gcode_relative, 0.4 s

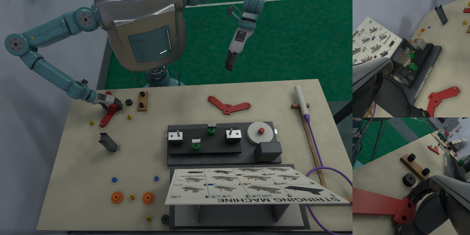R 303 -293 14, -1 0 -100, 30 95 0, 54, tips 15 11 124, 24 80 125, 7 80 125. L 428 300 265, 0 0 -100, -73 68 0, 70, tips 15 -4 125, 24 -89 125, 6 -89 126. Base. Camera 990 -58 972, -47 6 -88, 29 95 -9

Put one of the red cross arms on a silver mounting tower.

T1 G91 G1 X1.9 Y2.5 Z8.0 A-0.2 B-0.2 C-0.3 S37.4
T1 M100 (thumb) 1.0 10.9 -3.3
T1 M100 (index) -0.6 -9.0 -1.9
T1 M100 (middle) -0.9 -8.7 -2.4
